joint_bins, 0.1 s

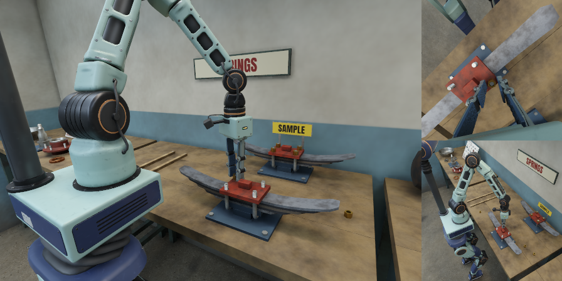R joints -9 24 -44 130 29 36 -29, 341 -179 126, 0 0 -100, 46 89 0, 30. Torso joints 380. Base. Camera -233 -484 431, 79 54 -29, 55 -83 -6

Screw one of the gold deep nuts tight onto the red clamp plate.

136 125 137 128 122 127 90 56 127 128 128 128
